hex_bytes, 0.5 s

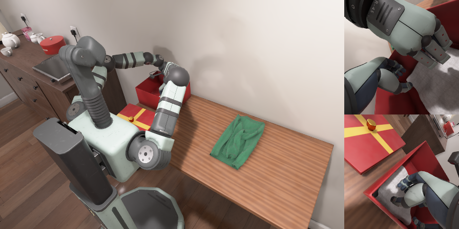R -113 787 992, 21 97 -15, -77 25 58, 29, tips 13 19 104, 18 60 105, 3 60 105, -10 60 102. L -60 786 1068, 13 99 -1, -80 10 60, 30, tips 13 -18 104, 18 -61 105, 3 -60 105, -11 -60 102. Base. Camera 863, -8 67 73, 99 11 0

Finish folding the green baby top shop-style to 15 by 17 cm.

8236BE4CA68C80C7F1A528008008008008008008008008008008008007E17D349574480580EA13800800800800800800800800800800800800800800800
